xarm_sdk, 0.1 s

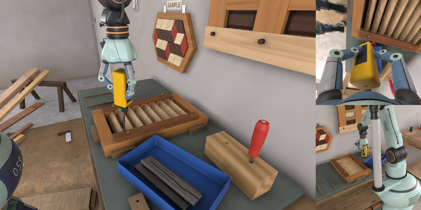R 393 26 993, -1 1 -100, 96 -27 -1, 39, tips 0 -24 144, 9 18 143, -37 13 147. Base. Camera 268 -468 1207, 39 79 -47, 90 -44 0
arm.set_servo_cartesian([393.1, 25.7, 993.1, -179.6, -0.3, 74.5])
arm.set_gripper_position(233)
arm.move_thumb(0.0, -23.8, 144.4)
arm.move_index(8.8, 17.5, 142.6)
arm.move_middle(-36.6, 13.0, 147.1)
base.move(0.0, 0.0, 0.0)

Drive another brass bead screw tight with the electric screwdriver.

arm.set_servo_cartesian([393.0, 25.7, 1007.1, -179.4, -0.2, 74.5])
arm.set_gripper_position(139)
arm.move_thumb(1.0, -1.6, 132.7)
arm.move_index(-1.9, 2.1, 133.8)
arm.move_middle(8.4, -8.0, 121.1)
